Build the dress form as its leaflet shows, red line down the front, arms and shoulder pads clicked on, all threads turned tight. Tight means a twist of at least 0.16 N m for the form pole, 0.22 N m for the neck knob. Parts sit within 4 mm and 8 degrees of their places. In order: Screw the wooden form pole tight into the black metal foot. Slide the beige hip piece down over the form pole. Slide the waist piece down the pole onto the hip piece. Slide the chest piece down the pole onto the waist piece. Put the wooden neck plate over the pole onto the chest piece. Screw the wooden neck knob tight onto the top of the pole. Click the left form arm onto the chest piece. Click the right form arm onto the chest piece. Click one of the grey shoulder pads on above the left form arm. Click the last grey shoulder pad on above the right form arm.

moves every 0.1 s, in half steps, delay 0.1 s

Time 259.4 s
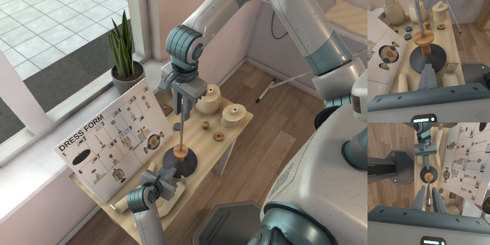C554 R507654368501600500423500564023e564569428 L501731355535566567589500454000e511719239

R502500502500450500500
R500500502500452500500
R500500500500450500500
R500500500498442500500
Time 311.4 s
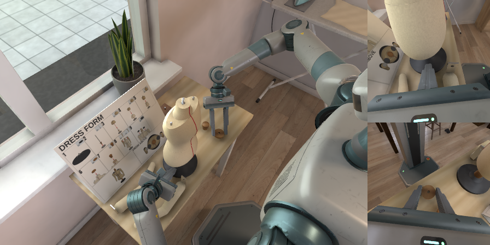C554 R551726399509578438401500485046e618639461 L501731355535565568589500454000e511719239

R465358473498548500500
R461356469498550500500
R459356467498550500500
R459354467498550500500
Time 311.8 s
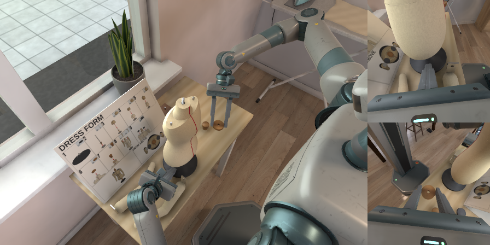C554 R546704395493578438401500510046e626628462 L501731355535565568589500454000e511719239

R461356469498550500500e530434497
R465354473498548500500e532430497
R469354475498548502500e528428493
R471352479498546502500e524428491
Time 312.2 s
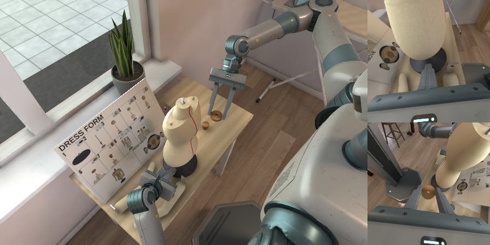C554 R540681390477578442407500537046e632617462 L501731355535565568589500454000e511719239

R473352479498548500500e516426489
R471354481498548500500e512424488
R469354479498548500500e502418486
R463356475500548502500e489410484
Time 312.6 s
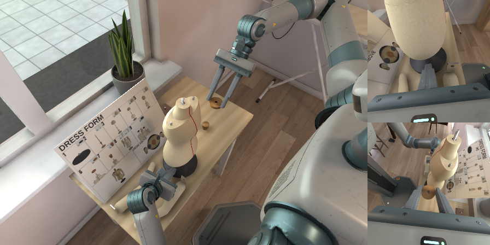C554 R535658387463578450420500559046e635606461 L501731355535565568589500454000e511719239

R457358471500548500500e473400479
R447364462500548500500e455388472
R437372456498550500500e439378464
R424384447498552502500e422368451
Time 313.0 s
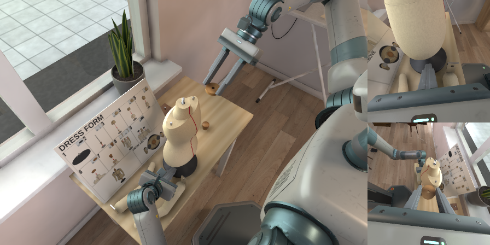C554 R530639384452578460435500576046e632590458 L501731355535565568589500454000e511719239

R414398439498552502500e406360437
R404422433500554502500
R400448431500556502500
R416490443500552502500
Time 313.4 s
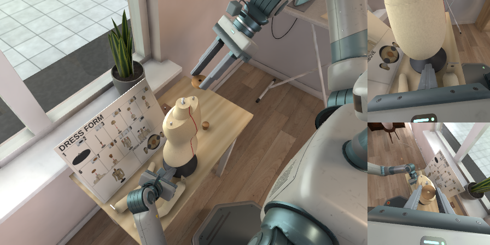C554 R515621374442578476462500592046e619569449 L501731355535565568589500454000e511719239

R437524460500546502500
R467544479498532502500
R486548492
R496534498e478498491
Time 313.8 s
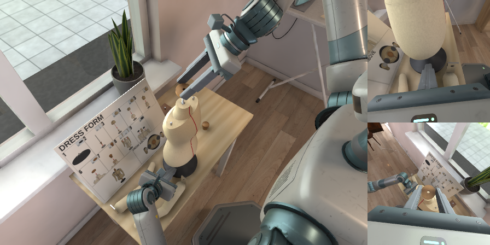C554 R505624367438578491484500599046e603555437 L501731355535565568589500454000e511719239

Re490500496
R502506500500502500500
hold
R502500500
